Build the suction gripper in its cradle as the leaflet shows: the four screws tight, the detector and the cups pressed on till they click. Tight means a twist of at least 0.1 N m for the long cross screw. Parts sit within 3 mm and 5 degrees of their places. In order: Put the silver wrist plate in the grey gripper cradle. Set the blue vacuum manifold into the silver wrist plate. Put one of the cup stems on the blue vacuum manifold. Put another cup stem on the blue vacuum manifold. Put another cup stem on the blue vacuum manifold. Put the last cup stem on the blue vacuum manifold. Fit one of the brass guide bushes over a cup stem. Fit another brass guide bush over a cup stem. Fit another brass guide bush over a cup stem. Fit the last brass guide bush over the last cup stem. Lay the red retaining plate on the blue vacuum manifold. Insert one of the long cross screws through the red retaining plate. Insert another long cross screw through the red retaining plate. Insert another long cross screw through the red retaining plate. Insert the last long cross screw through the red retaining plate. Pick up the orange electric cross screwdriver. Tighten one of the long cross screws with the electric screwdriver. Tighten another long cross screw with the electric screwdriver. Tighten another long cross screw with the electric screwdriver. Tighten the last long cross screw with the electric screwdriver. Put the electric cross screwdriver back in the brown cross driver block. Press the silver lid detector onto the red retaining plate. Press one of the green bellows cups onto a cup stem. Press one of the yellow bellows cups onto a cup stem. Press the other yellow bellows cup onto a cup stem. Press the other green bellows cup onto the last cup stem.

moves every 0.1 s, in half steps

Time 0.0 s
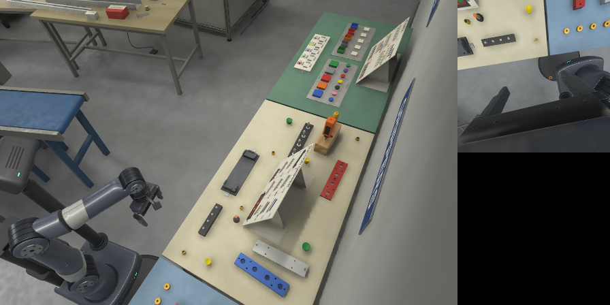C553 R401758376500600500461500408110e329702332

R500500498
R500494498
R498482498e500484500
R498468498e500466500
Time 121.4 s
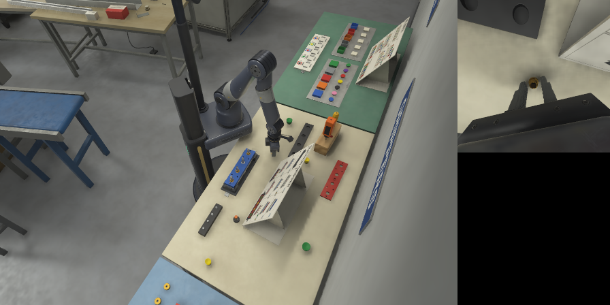C553 R532835491500600500498500400030e517695504

R500500500500500500500
hold
hold
hold
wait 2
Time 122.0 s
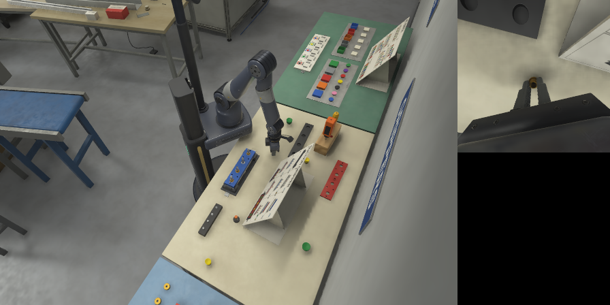C553 R532835491500600500499500400016e517695504

R498486500
R496468500500502500500
R485444494500510500500
R470428485500520500500
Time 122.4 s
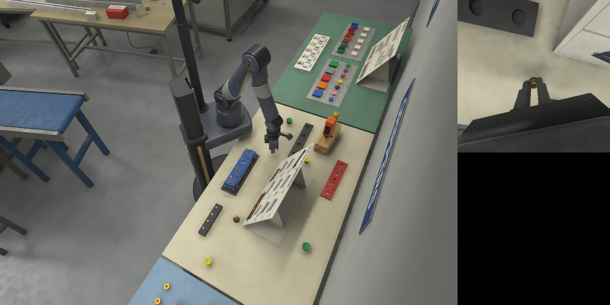C553 R530826490501600500493500400016e511690508

R451422477500524500500
R434426471500526500500
R424436466500528502500
R419444463500528502500
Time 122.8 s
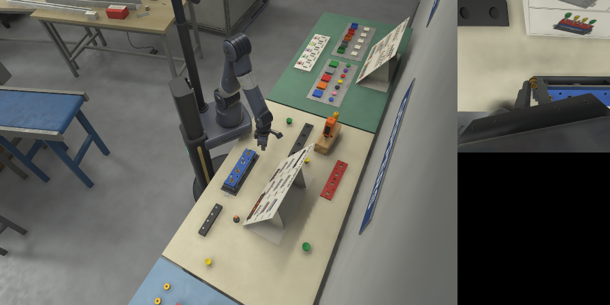C553 R515811484501600500474501404016e492681517

R415452459500526502500
R413462460500526502500
R415472459498526502500
R421484463498524502500
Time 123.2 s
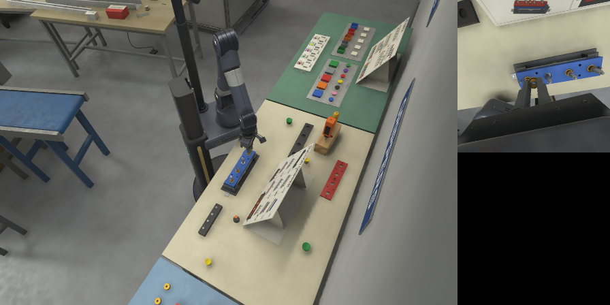C553 R499804476501600500457501410016e481678523

R438502471500518502500
R457516477500512502500
R476524487
R492524497
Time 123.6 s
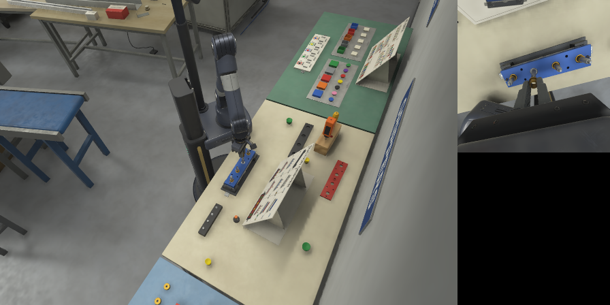C553 R489806471501600500449501414016e479678518

R500516500
R502508500
hold
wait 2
R502502500
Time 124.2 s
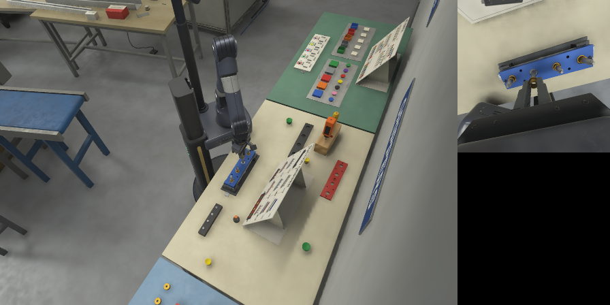C553 R489809471500600500449500414016e480679515

hold
R502504500
R502508502
R500510502
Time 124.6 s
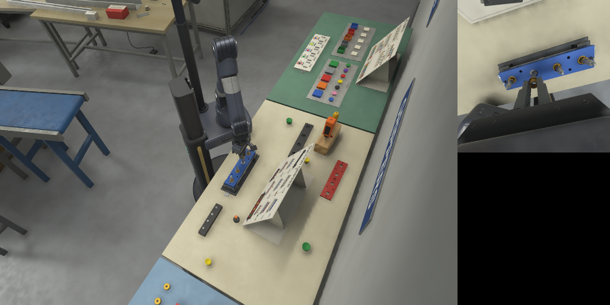C553 R490810471500600500449500414016e480680514

R500510500
R500510500
R500512500
R500510500
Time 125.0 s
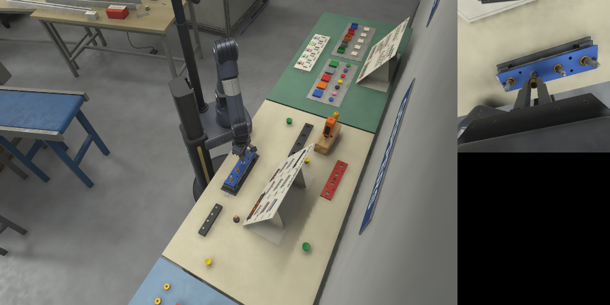C553 R489812471500600500449500414016e481680511

R500510500
R502510502
R502510502
R500510500
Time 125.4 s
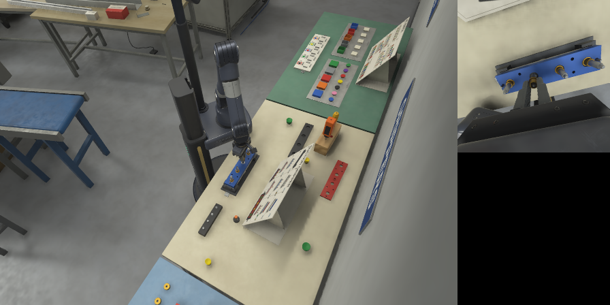C553 R490815471500600500449500414016e481681509

R500510500
R500510500
R500510502
R500510502
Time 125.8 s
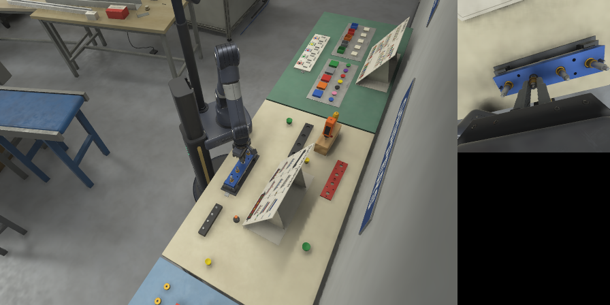C553 R489817471500600500449500414016e482682506

R500510500
R502510500
R502510500
R500510502
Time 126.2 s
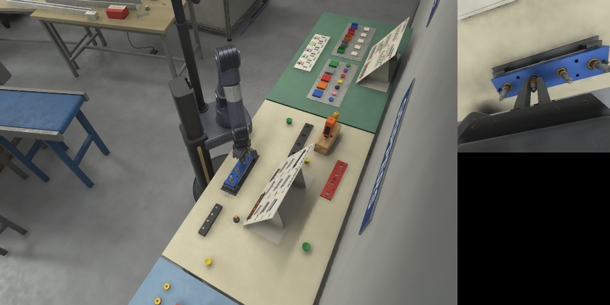C553 R490819471500600500449500414016e482684504

R500510502
R500510500
R500510500
R500508500
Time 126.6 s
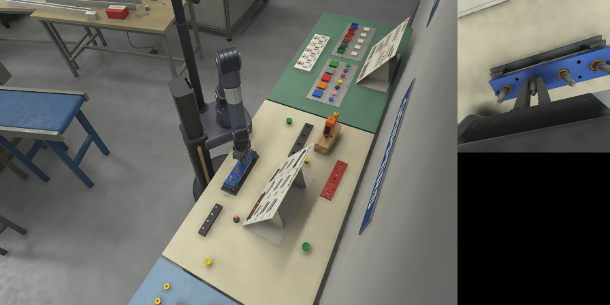C553 R489822471500600500449500414016e483685501

hold
hold
R500500500
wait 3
R500500502500500500514
R500500502500500500508
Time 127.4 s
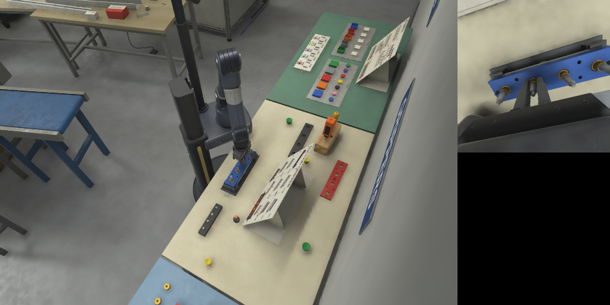C553 R489822471500600500449500414016e483685501

hold
hold
R502494500
R502478500
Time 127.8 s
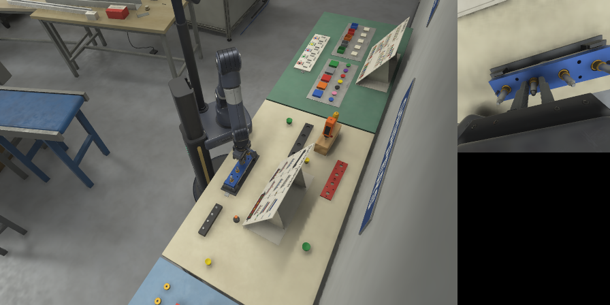C553 R490821471500600500449500414024e483685501

R500462500
R500448502
R509442505500504500540
R532446513500512500540
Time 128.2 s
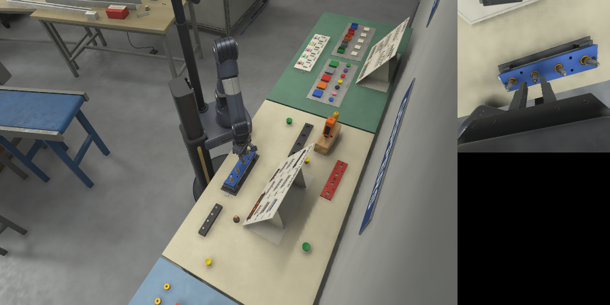C553 R491810472501600500447500415033e481680513

R554454518500520500540
R572458516498528498540
R584462509498534496537
R591466502498536496500
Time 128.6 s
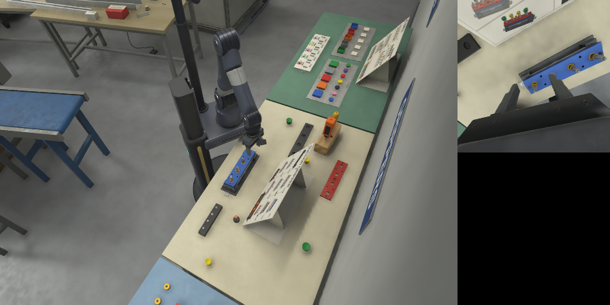C553 R507801475501600498430500429069e482678523

R594470497498538496500
R596474493498538496500
R596476493498536496500
R600478493498536496500
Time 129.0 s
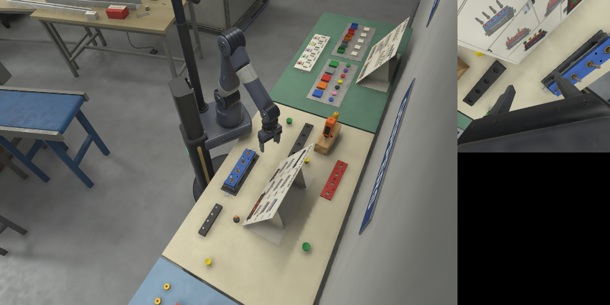C553 R527795473502600495413500451084e487678524

R604480492498536496500
R606484492498536498500
R606488494498536498500
R606492496496536498500
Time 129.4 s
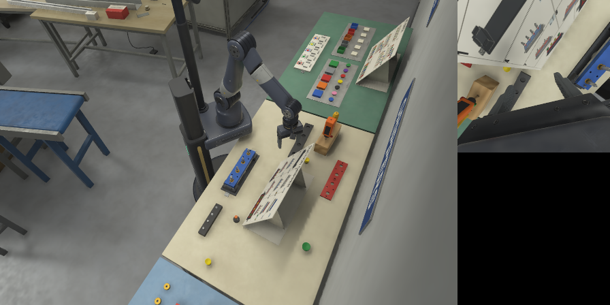C553 R550791472502600493403500476084e497681520

R604496496496536498500
R606500496496536496500
R606504494498534498500
R606510490498532498500
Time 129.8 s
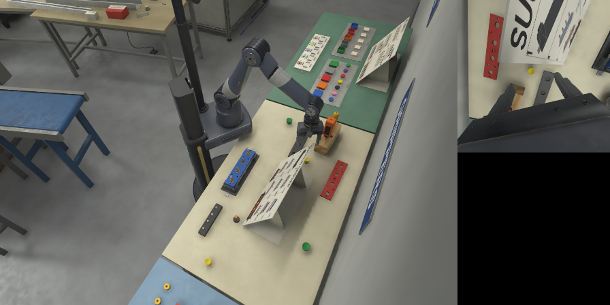C553 R573792471500600490400500502084e512687516

R601520482496532498500
R594528473496532498500
R588536462496530498500
R579546451496530500500
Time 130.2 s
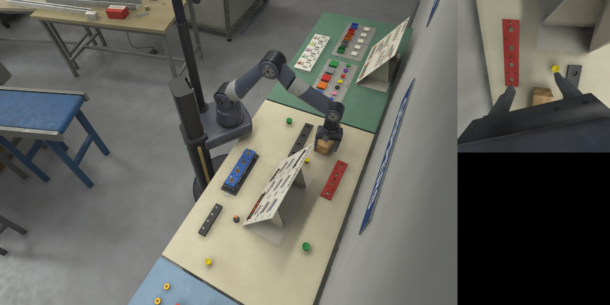C553 R591797466497599488403500523084e528700510

R564554440496530500500
R549560432496530498500
R534566432498528498500
R523570439498526500500
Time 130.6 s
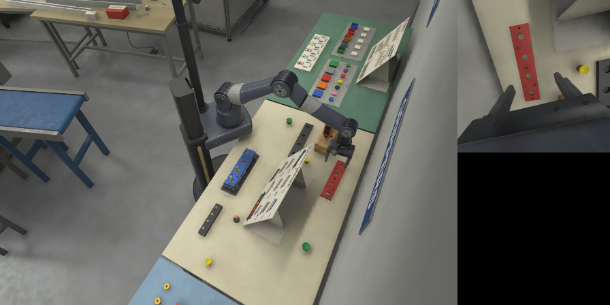C553 R604812450493599488411500546084e541719500

R512568450496522500500
R507560469498514500500
R502548482498508498500
R499536492498504498500
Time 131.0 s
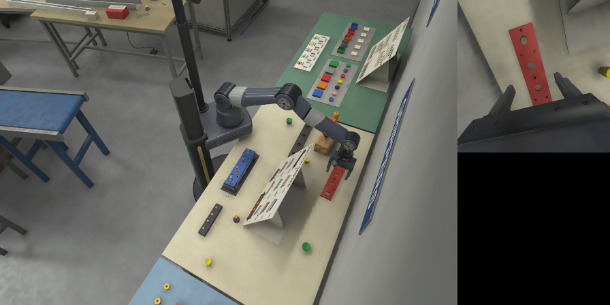C553 R606823444492599487416500555084e546733494

R498522498
R498514500500502500500
hold
R498500500
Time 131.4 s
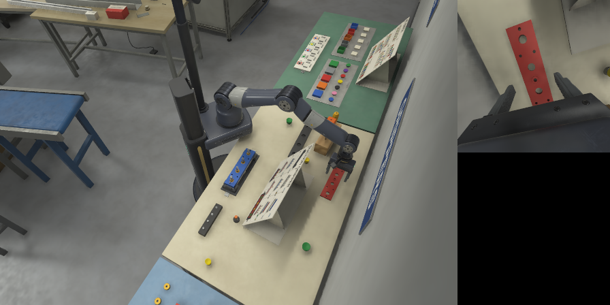C553 R605827444491599487417500556084e546735494

hold
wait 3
R496496502
hold
hold
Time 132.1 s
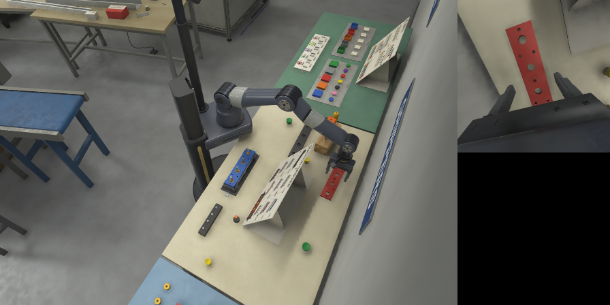C553 R605827444492599487417500556084e546734494

hold
R498510502
R498522504500498500486
R500532504
R498532502
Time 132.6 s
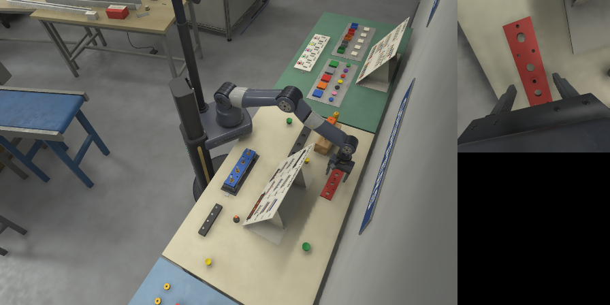C553 R605831444491599487417500555073e547737494

R498524500
R498512500
R498506500
hold
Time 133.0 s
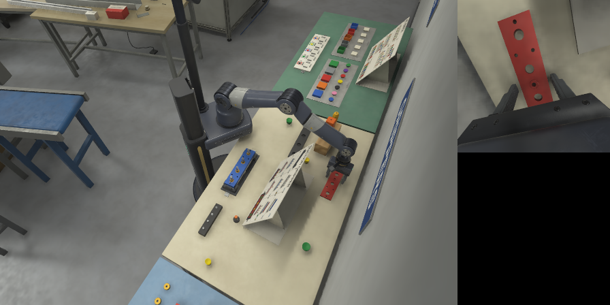C553 R605835444491599487417500555070e548739493

hold
R498496502500500500460
R498496502500500500460
R500498502498500500460
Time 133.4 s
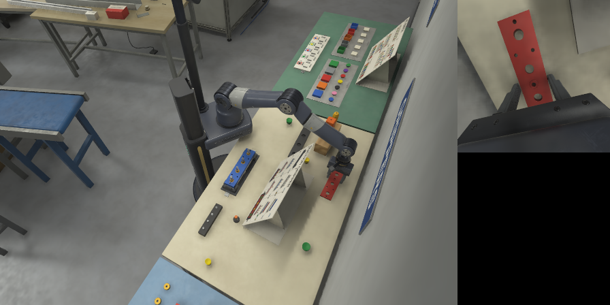C553 R605835444491599487417500555056e548739493

R498500500498500500460
R498500500500500498490
R498500500500500498490
R498500500500500500490
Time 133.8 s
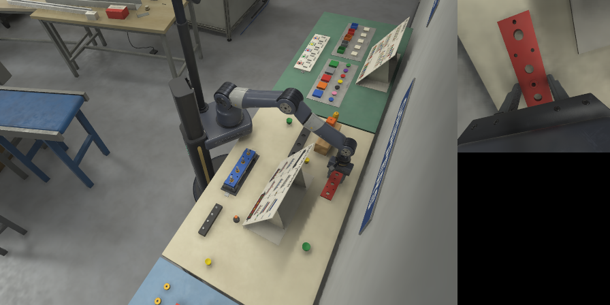C553 R605835444492599486417501555056e548739493

hold
hold
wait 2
R498484500
R498464500
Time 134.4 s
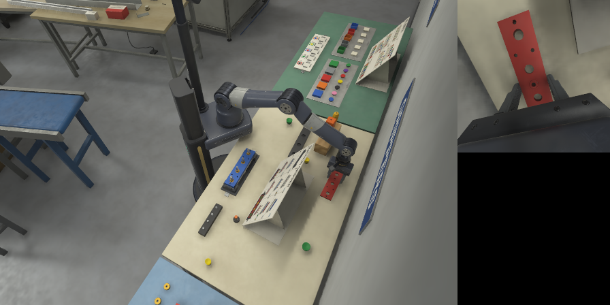C553 R605835444491599487417500555056e547739493

R498430500
R494404499
R490388497500498500500
R485386496
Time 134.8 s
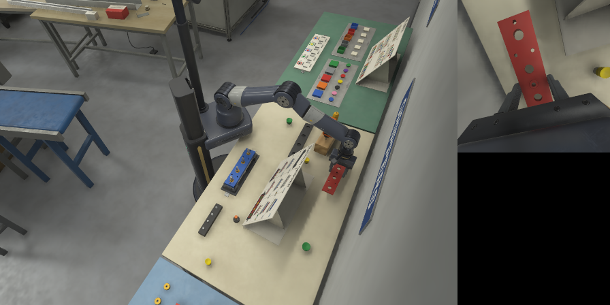C553 R605819444492599486416500555056e544728495

R479388494
R471390493
R461390492500498500500
R453396491
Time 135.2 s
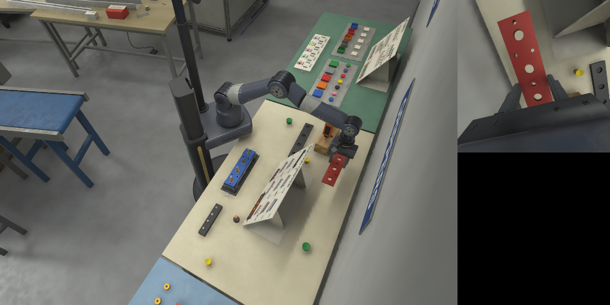C553 R598793442492599486416501554056e536715497

R445400490
R439406493
R429412494
R421418497500498500500
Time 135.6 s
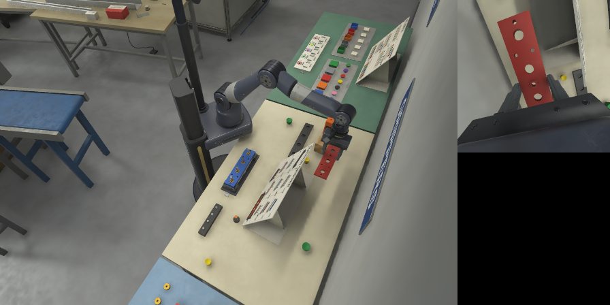C553 R585773440492599486415501553056e525702500

R413424500
R408436506
R402454519
R399476534
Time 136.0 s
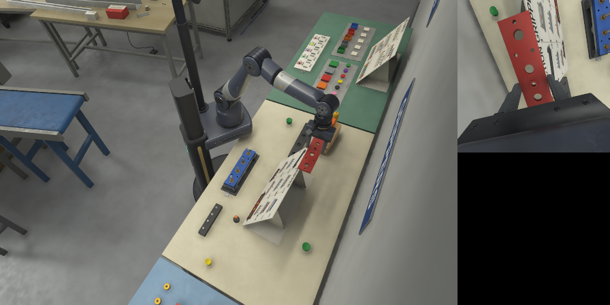C553 R566760442493599486415501553056e510690507

R406508543
R407532549
R411546546500498502500
R410548540
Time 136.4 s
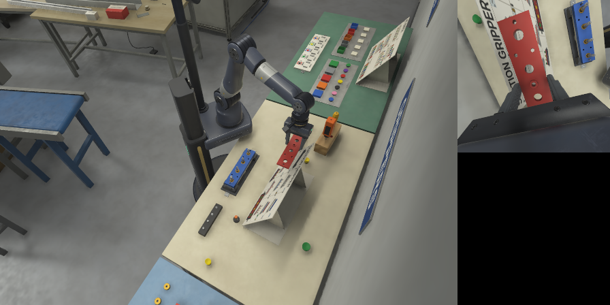C553 R545766451492599486415501552056e496681517

R407548535
R405548529500500500500
R404546527
R402546525
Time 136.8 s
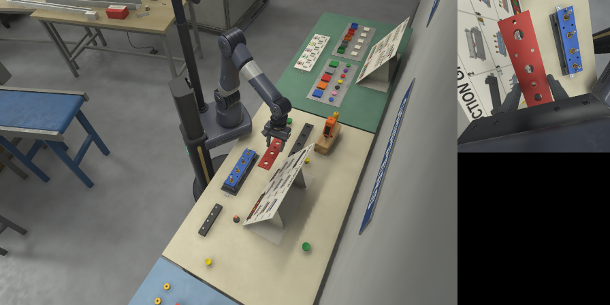C553 R528776457492599486414501552056e486678524

R402546523
R402548521
R402552519500498502500
R405552517
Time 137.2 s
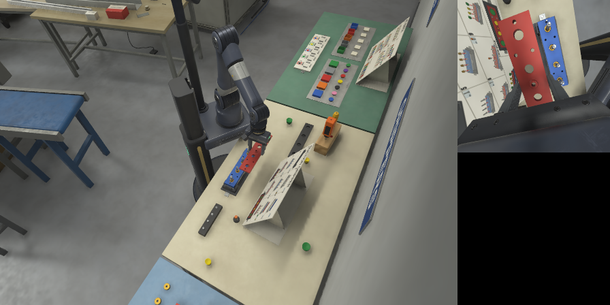C553 R504788462492599486414501551056e480677528

R413556514
R425556511
R445554508
R464550506
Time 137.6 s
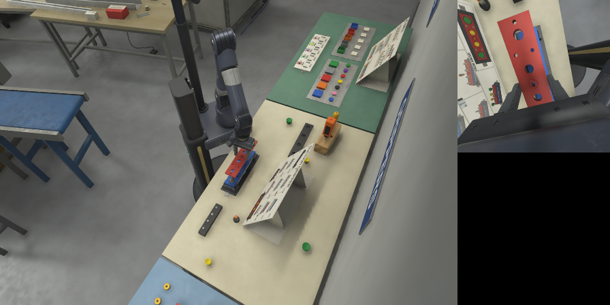C553 R488801464492599486414501551056e479677523

R484542502
R496530500500500500500
R500516500
R500508500
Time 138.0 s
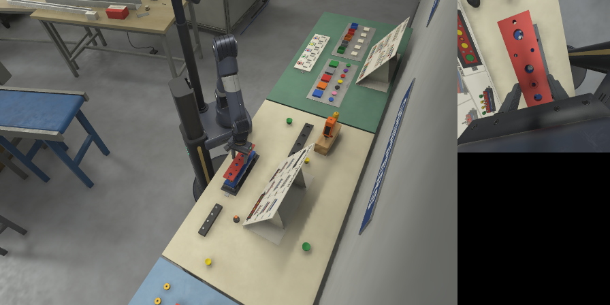C553 R485808464492599486414500551056e480679516

hold
hold
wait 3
R502500502
R504500502
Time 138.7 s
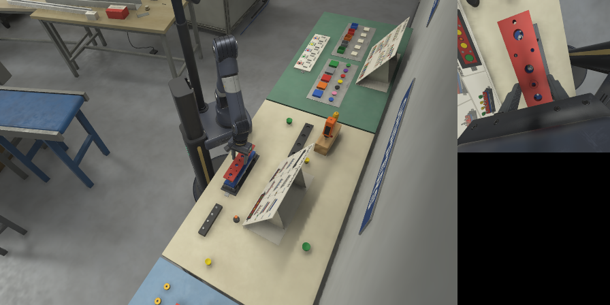C553 R485809464492599486414500551056e480679515

R502498500
hold
hold
hold
R500500502
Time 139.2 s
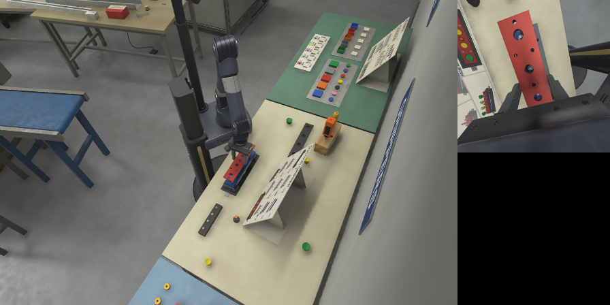C553 R486809464492599486414500551056e480679515

R500502502
R500506502
R502508502
R502510502
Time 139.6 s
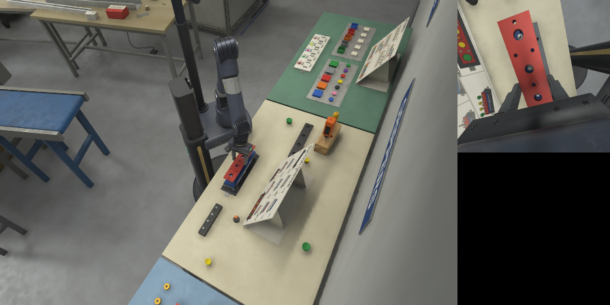C553 R486811464492599486414500551056e481680513

R500510500
R500508500
R500508500
R500508502
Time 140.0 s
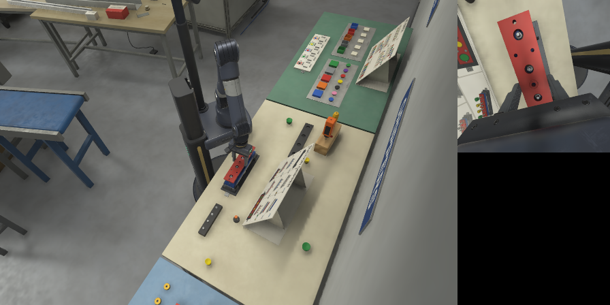C553 R486813464492599486414500551056e481681511

R500510502
R502510500
R502508500
R500508500
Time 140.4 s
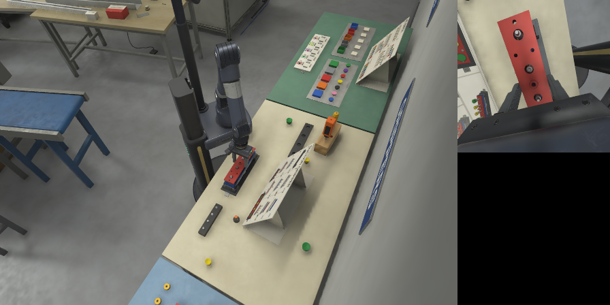C553 R486815464492599486414500551056e482682508

R500508502
R500508502
R500508500
R500510500
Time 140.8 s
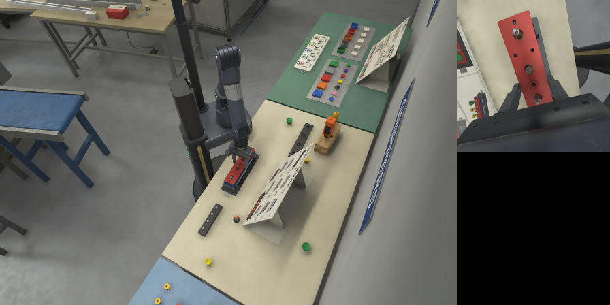C553 R486818464492599486414500551056e483683505

R500510500
R500508502
R502508502
R502510502
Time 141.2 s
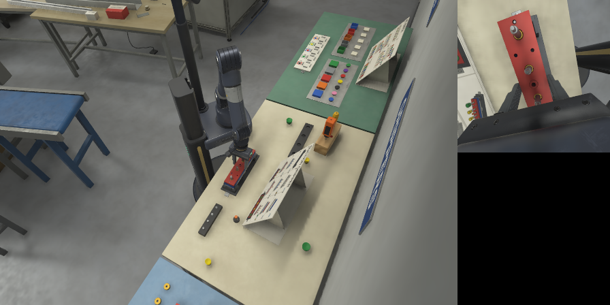C553 R486820464492599486414500551056e483684503

R500508500
R500504500
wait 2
R500498500
hold
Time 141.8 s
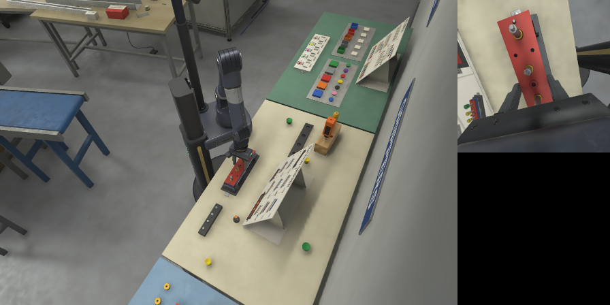C553 R485821464492599486414500551056e484685501

hold
hold
R500500502500500500514
R500500502500500500511
hold
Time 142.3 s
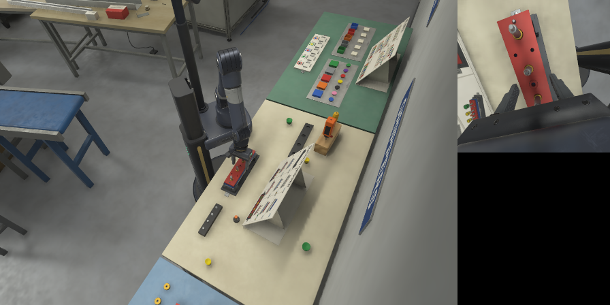C553 R485821464492599486414500551067e484685501

hold
R502494500
R502478500
R500462500498500500500
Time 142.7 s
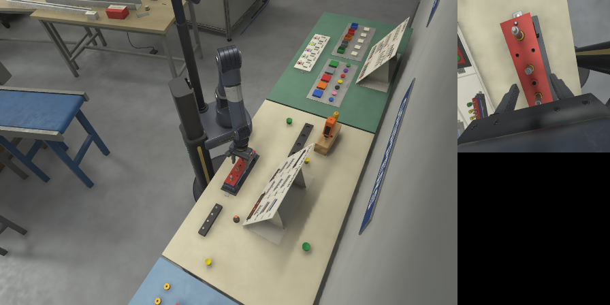C553 R486818464492599486414500551067e483684503

R500448502
R495444494500498500470
R485448474502492500500
R472460451506486497500
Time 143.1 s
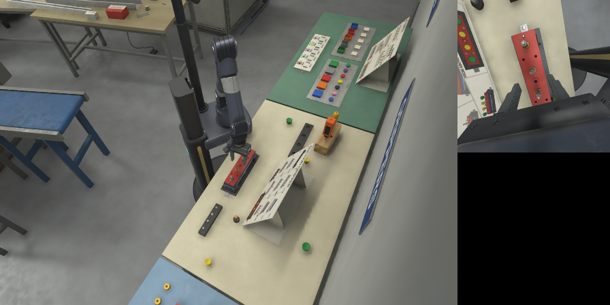C553 R483807460493599486412501547053e480679514

R460474430506482497500
R450488415506478497500
R447498409508476497500
R447504409508476499500
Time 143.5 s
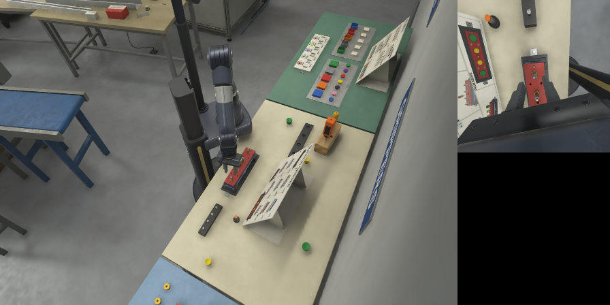C553 R473805442498600491405501532037e475683505

R448510413506476499500
R448516415506476499500
R448522415506478499500
R451528419506478499500
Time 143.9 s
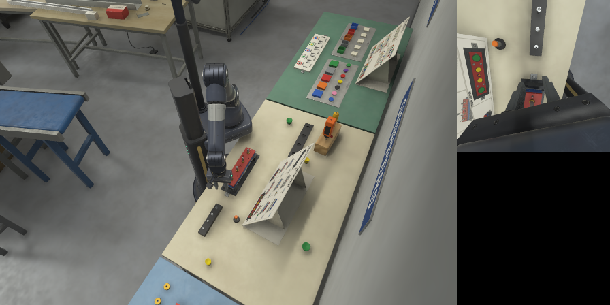C553 R461809423500600496401500515037e469691489

R455534427504478500500
R465538438504482500500
R475540457504486502500
R483538474502490502500
